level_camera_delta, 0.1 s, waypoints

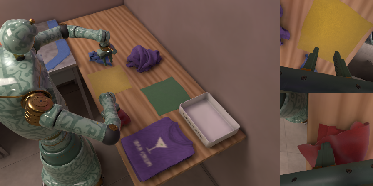R -206 1168 769, 2 100 1, 66 -2 75, 0. L -248 1020 1137, 0 100 0, -79 0 -61, 37. Base. Camera 1984, -3 77 64, 100 3 0

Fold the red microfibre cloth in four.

R496501491499503500501 L499500500 B500500500
